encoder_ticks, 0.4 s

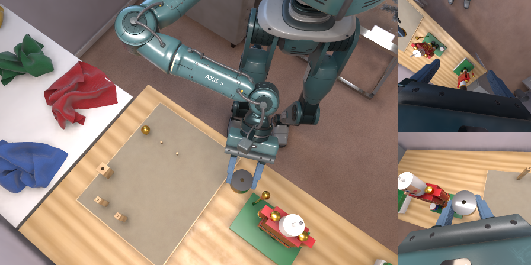R joints 78 46 -94 118 32 -78 -92, 528 -182 1017, 70 -9 -71, -13 -99 0, 48. L joints 138 24 -125 65 -47 99 -150, 513 205 1315, 0 0 -100, 0 100 0, 110. Torso joints 477. Base. Camera 686 -264 1767, -34 -4 -94, -11 99 0
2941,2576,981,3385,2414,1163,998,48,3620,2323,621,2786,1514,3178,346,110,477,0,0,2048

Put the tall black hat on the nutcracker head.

3015,2432,1043,3361,2515,1035,1001,41,3621,2323,621,2786,1514,3178,346,110,477,0,0,2048
